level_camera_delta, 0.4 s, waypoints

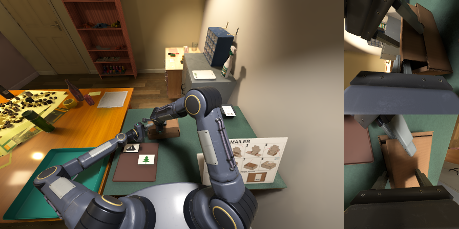R -83 677 485, -3 95 32, -9 -33 94, 75. L -147 676 500, 71 24 66, 0 94 -33, 6. Base. Head -6 48. Camera 781, 0 74 67, 100 0 0

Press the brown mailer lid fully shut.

R500510497500500500500 L500505498504501500516 E501500
